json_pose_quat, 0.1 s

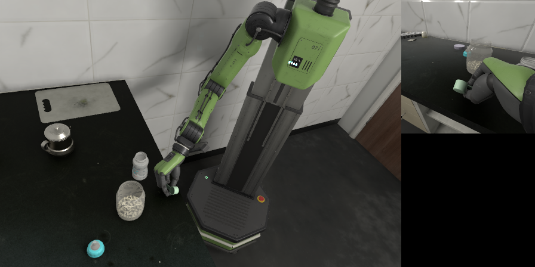R 525 -263 22, 45 29 -85, 75 -63 18, 0, tips 16 42 122, 17 50 124, 7 45 63, -10 43 56. Camera 1062 -133 854, -72 -10 -69, -31 93 19
{"arm": {"position": [0.525, -0.263, 0.022], "rotation": [0.032, -0.861, -0.426, -0.276], "gripper": 0.000, "thumb": [0.016, 0.042, 0.122], "index": [0.017, 0.050, 0.124], "middle": [0.007, 0.045, 0.063], "ring": [-0.010, 0.043, 0.056]}}

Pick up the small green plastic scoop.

{"arm": {"position": [0.534, -0.255, 0.020], "rotation": [0.076, -0.869, -0.367, -0.322], "thumb": [0.017, 0.050, 0.120], "index": [0.018, 0.044, 0.121], "ring": [-0.010, 0.044, 0.056]}}
